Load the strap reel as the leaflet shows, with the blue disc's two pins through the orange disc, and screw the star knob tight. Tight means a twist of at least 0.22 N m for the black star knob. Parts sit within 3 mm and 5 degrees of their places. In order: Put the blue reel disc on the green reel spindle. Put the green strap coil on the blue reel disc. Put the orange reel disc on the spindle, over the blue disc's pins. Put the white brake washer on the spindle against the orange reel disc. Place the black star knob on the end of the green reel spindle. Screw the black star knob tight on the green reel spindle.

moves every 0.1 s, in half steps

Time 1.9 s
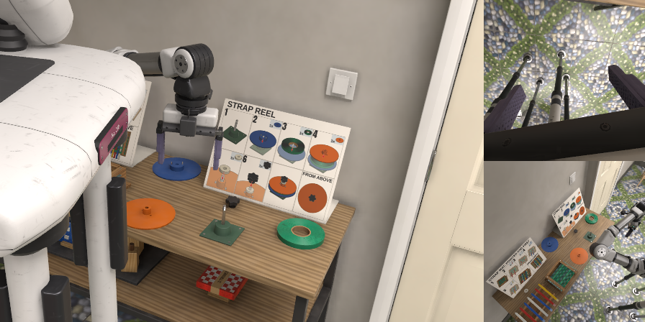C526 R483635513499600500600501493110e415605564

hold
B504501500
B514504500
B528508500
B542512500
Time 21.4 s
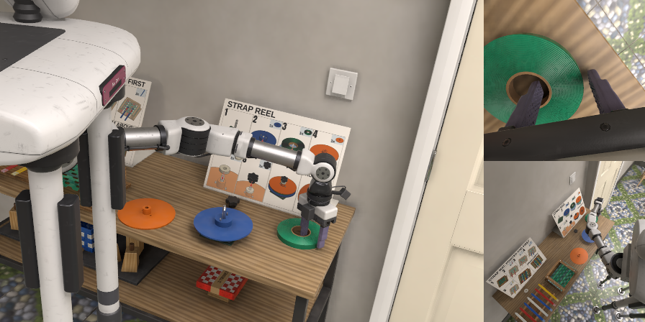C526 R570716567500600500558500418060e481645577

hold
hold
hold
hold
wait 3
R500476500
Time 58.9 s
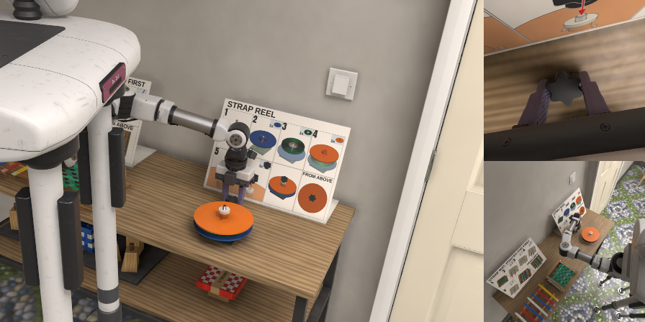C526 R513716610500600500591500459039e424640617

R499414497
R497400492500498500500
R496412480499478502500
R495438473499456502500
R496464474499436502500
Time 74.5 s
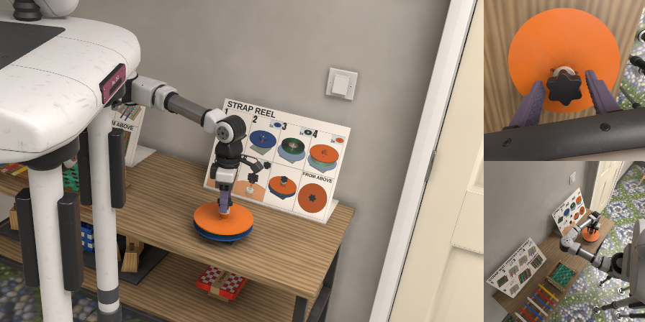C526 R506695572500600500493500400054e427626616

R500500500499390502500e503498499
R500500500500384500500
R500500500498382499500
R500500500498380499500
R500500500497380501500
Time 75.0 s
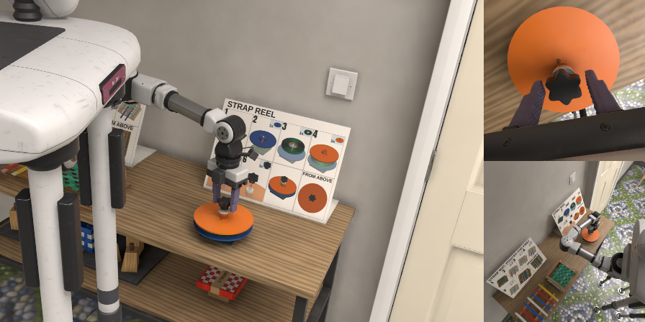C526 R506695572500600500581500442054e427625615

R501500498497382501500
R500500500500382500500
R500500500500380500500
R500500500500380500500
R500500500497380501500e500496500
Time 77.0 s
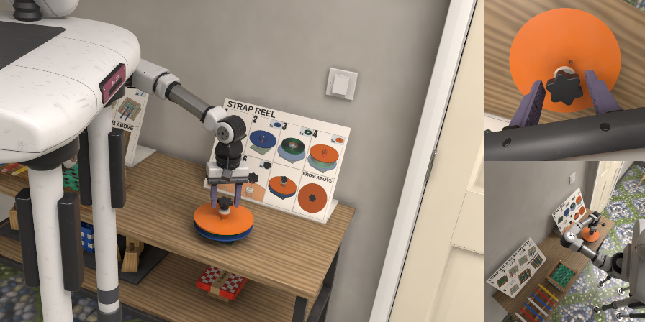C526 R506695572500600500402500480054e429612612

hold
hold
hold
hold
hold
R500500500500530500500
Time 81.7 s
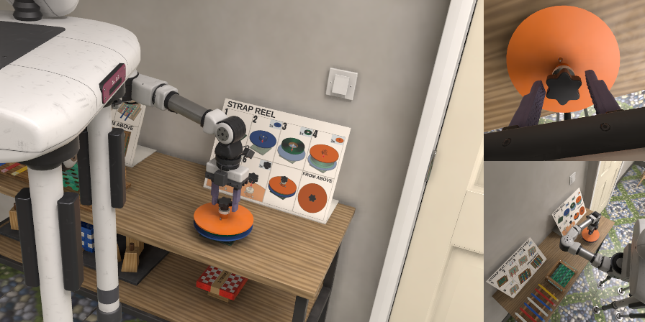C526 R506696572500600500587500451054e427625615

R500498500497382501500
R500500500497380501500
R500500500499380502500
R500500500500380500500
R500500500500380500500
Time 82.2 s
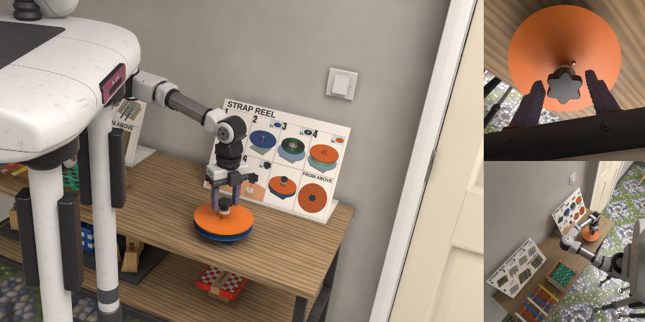C526 R506696572500600500585500552054e428622615

R500500500498382499500
R500500500498382499500
R500500500500380500500
R500500500499380502500e500496500
R500500500497380501500
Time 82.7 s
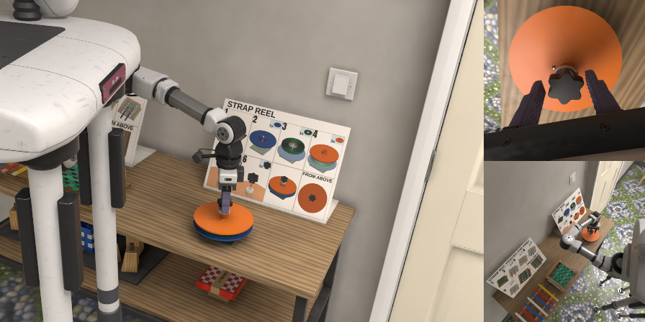C526 R506696572500600500485500599054e428619614

R500500500498382499500
R500500500500382500500
R500500500500380500500
R500500500500380500500
R500500500497384501500
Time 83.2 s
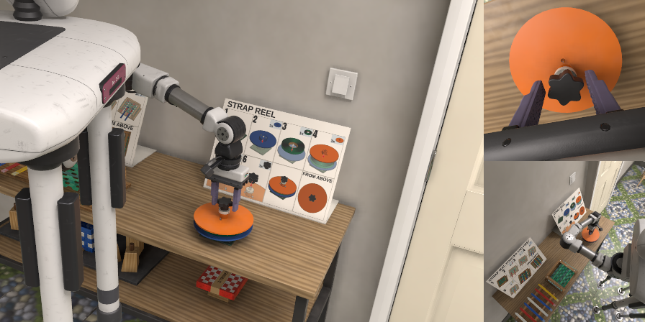C526 R506696572500600500411500545054e428615613

R500500500497398501500
R500500500500418500473
R500500500500452500500
R500500500500482500500
R500500500500496500500
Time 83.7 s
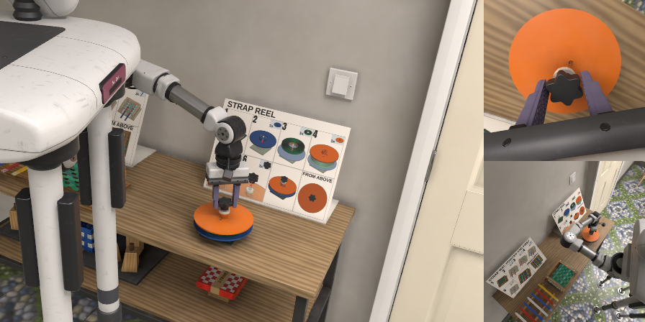C526 R506696572500600500403500476040e429613613

hold
hold
hold
hold
R500500500500532500500
R500500500500566500500
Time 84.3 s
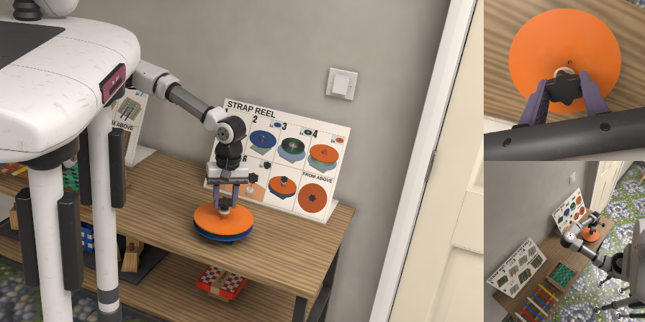C526 R506696572500600500400500490039e429613613

R500500500500594500500
R500500500503608499500
R500500500503616499500
R500500500503620499500
R500500500501620498500
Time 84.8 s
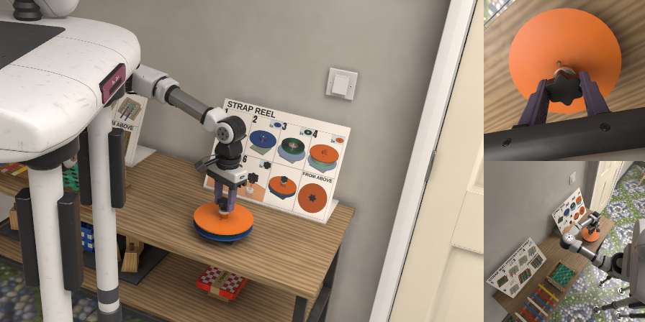C526 R505696572500600500437500578039e428617614

R500500500501620498500
R500500500501620498500
R502500501501620498500
R502500501501620498500
R502500501502620496500
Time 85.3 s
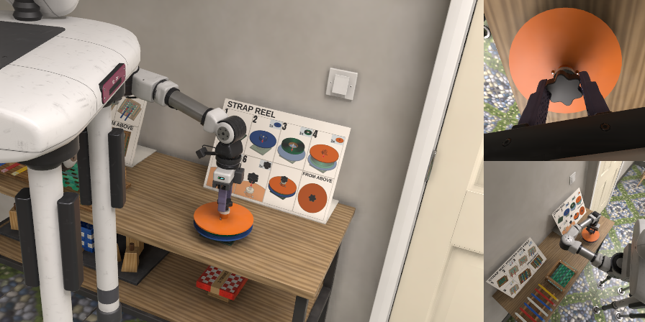C526 R505696573499600500538501593039e428620615

R502500501502620496500
R502500501501618498500
R503500499501618498500
R501500498501620498500
R501500498502620496500
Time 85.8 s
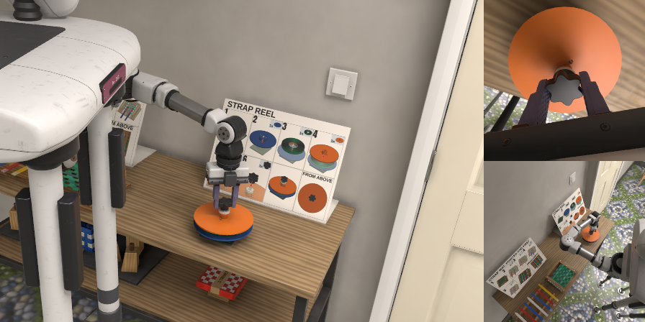C526 R506696573499600500597501523039e428623615

R501500498502620496500
R501500498501620498500
R501500498501620498500
R501500498501620498500
R501500498501620498500
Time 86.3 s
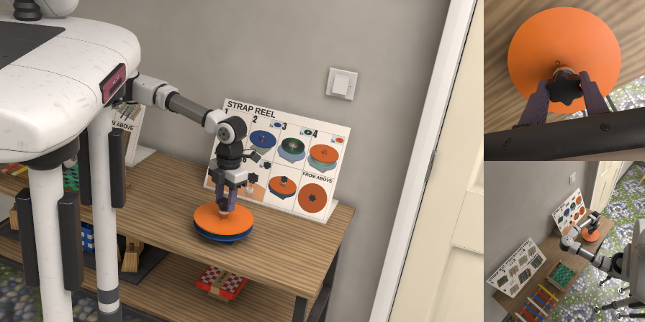C526 R506696573499600500559501419039e428625615

R501500498501620498500
R499500497501616498500
R498500499499602497500
R498500499499584497515
R498500499501550498500
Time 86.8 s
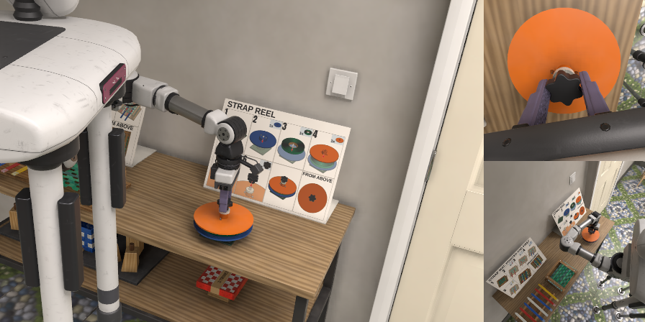C526 R506696572499600500479500402039e428627616

hold
hold
hold
R502500501
hold
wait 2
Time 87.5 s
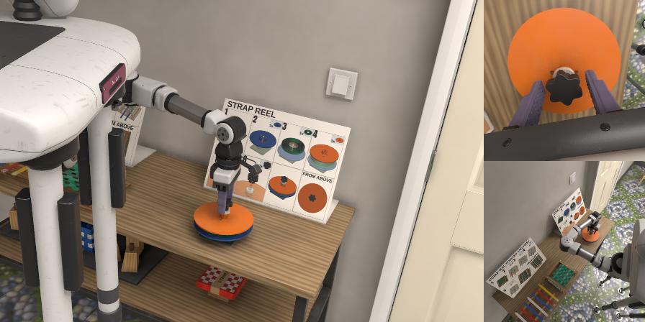C526 R506696572500600500471500404054e427627616

R500500500498470499500
R500500500498436499500
R498500499499408502500e503502499
R498500499499392502500
R500500500500382500500
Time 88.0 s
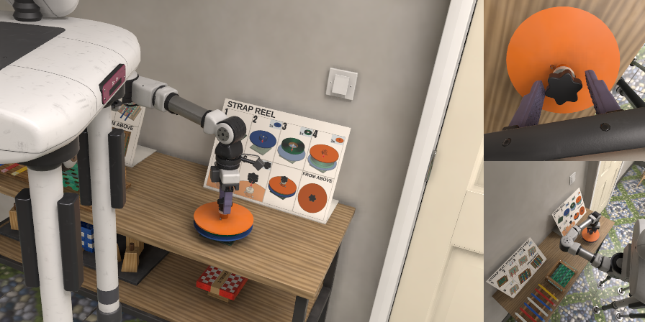C526 R506696572500600500530500404054e427627616

R500500500500380500500
R500500500498380499500
R500500500498380499500
R500500500497380501500
R501500498497382501500
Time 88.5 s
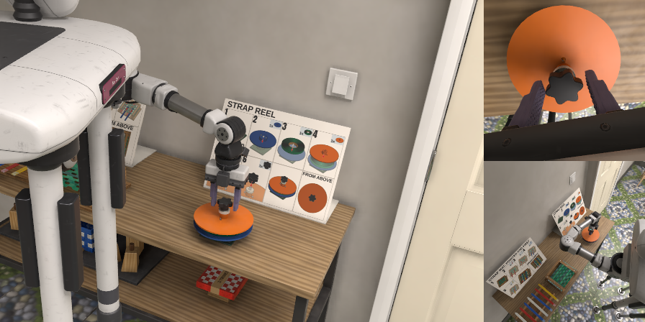C526 R506696572500600500598500480054e427624615

R500500500498382499500
R500500500500380500500
R500500500499380502500
R500500500497380501500e500496500
R500500500498380499500
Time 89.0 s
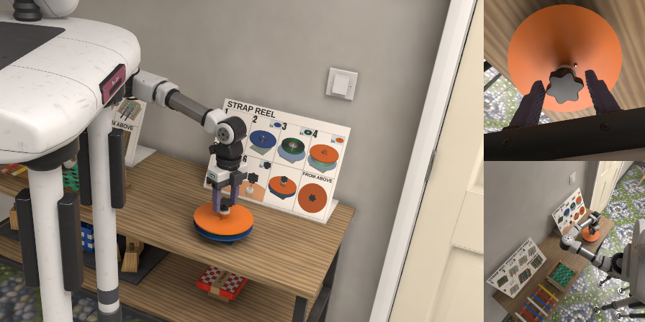C526 R506696572500600500573500569054e428622615

R500500500500380500500
R500500500500382500500
R500498500500382500500
R500500500498380499500
R500500500497380501500
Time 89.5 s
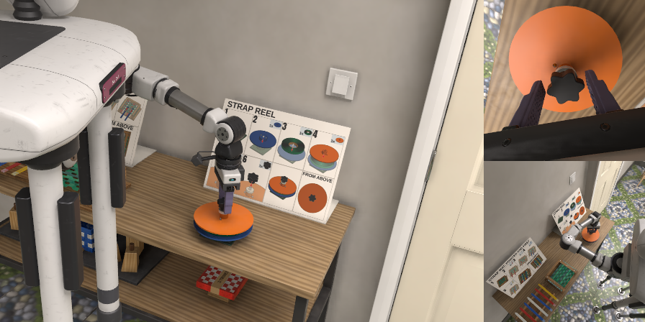C526 R506696572500600500475500597054e428618614

R500500500497380501500
R500500500500382500500
R500500500500382500500
R500500500499384502500
R500500500497396501500e502490496
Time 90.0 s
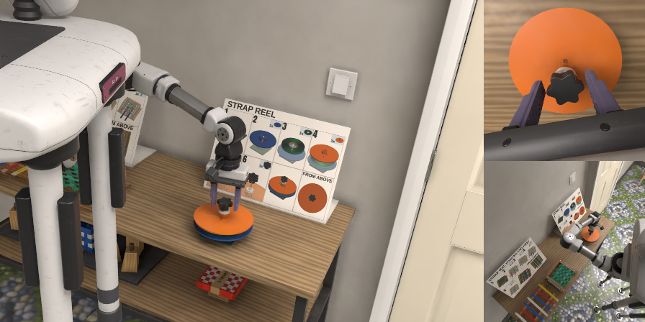C526 R506696572500600500403500526054e429614613

R500500500500416500473
R500500500500452500500
R500498500500482500500
R500500500
hold
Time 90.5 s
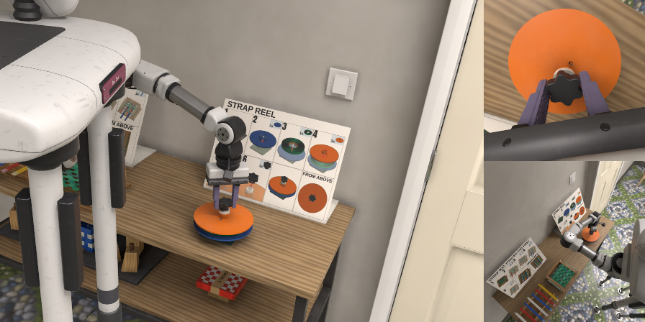C526 R506696572500600500403500476040e429613613

hold
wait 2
R500500500500530500500
R500500500500564500500
R500500500501594498500
R500500500501608498500
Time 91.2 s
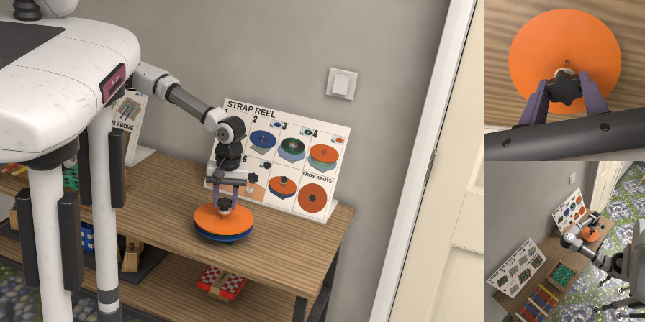C526 R506696572500600500401500515039e428615613

R499500502503616499500
R499500502503618499500
R499500502501620498500
R502500501501620498500
R502500501501618498500
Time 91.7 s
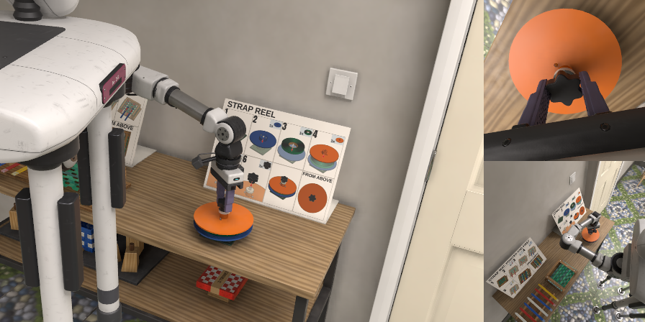C526 R505696572499600500464500593039e428618614

R502500501502618496500
R502500501502620496500
R502500501501620498500
R502500501501618498500
R503500499501618498500
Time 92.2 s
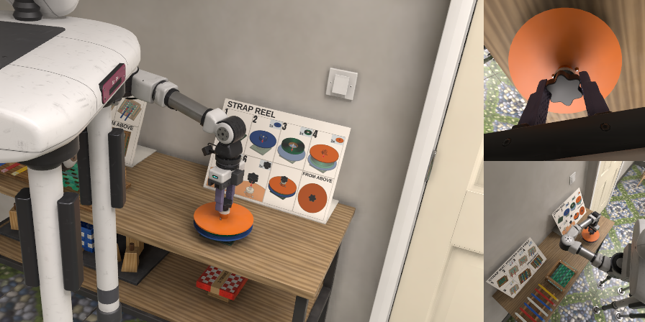C526 R505696573499600500563501577039e427621615

R503500499501620498500
R503500499501616498500
R501500498501602498500
R501500498502586496500
R501500498502564496500
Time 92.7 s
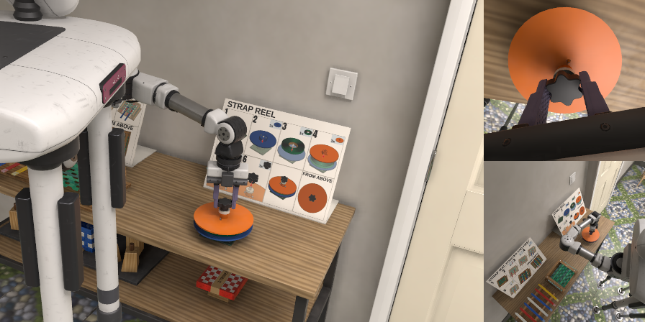C526 R506696573499600500600501494039e428624615

R501500498501548498500
R501500498499538497500
R501500498499536497500
R501500498501536498500
R501500498499538497500
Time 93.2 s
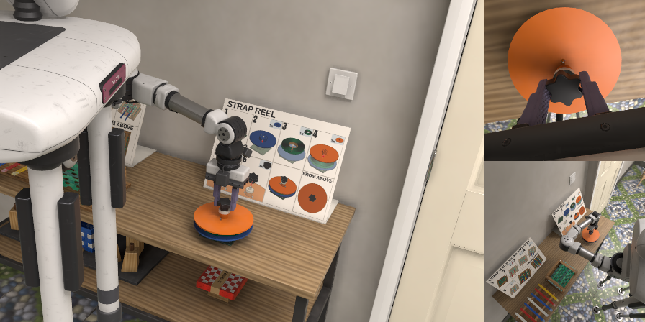C526 R506696573499600500591501458039e428624615

R501500498499538497500
R499500497499538497500
R499500497499536497500
R499500497499538497500
R499500497499538497500
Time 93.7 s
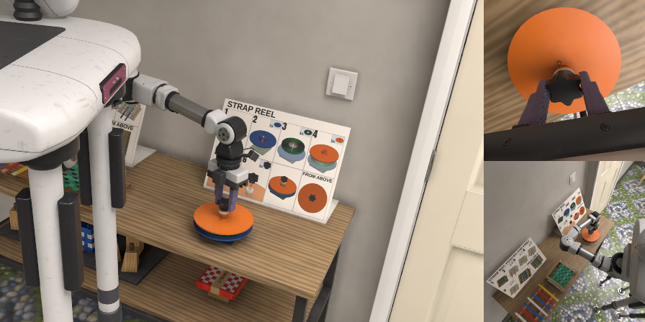C526 R506696573499600500573501431039e428625615

R499500497501538498500
R499500497500538500500
R499500497500538500500
R498500499500530500500
R498500499500522500500
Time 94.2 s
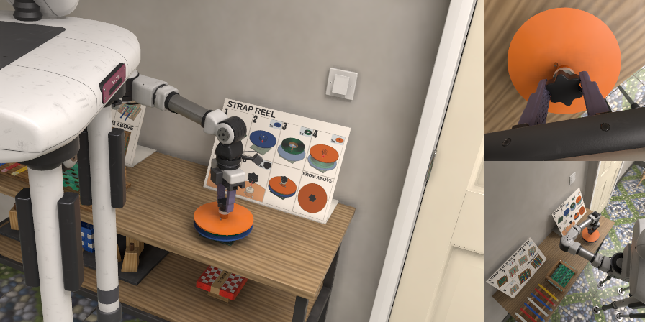C526 R506696573500600500550500413039e428625615

R500500500500498500500
hold
hold
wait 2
R500500500500496500521
hold
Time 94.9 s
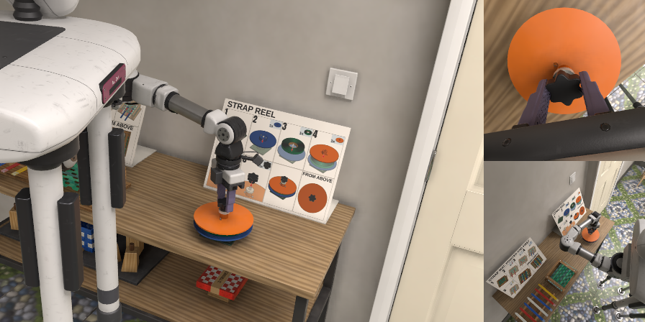C526 R506696573500600500549500413039e428625615

hold
hold
hold
hold
R500498500
R500478500
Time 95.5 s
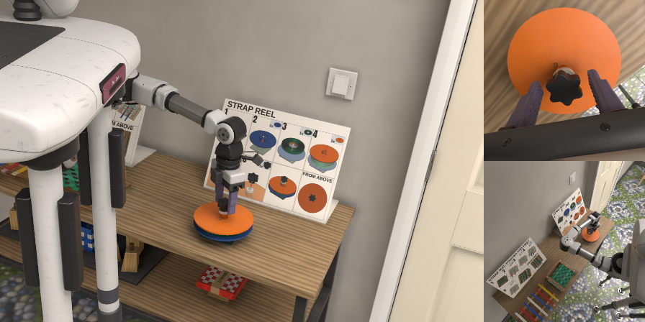C526 R506696573500600500550500414060e428625615

R498454499500500500520
R496428494
R494412484
R486410467
R480418453
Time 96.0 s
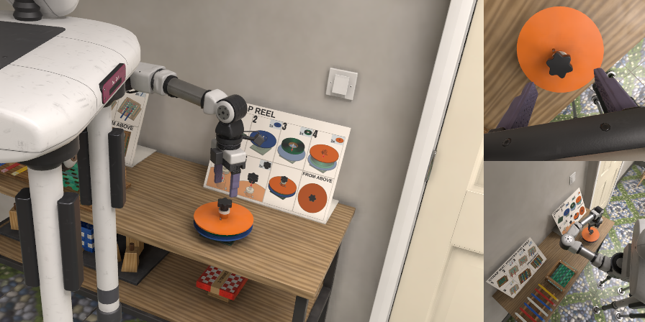C526 R505678569500600500550500414080e426616614

R479440451
R482460459
R489480475
hold
hold
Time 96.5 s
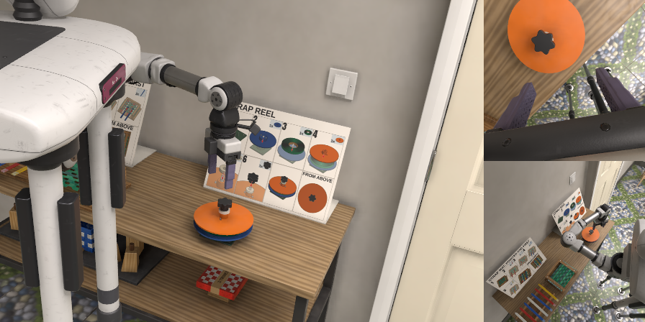C526 R501669561500600501551501414080e427610612

hold
hold
hold
hold
hold
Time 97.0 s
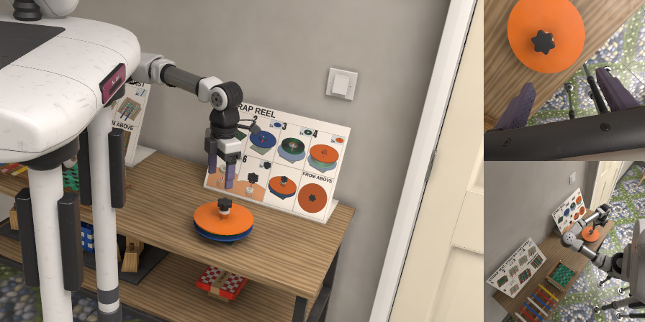C526 R501669561500600500550501414080e427610612

hold
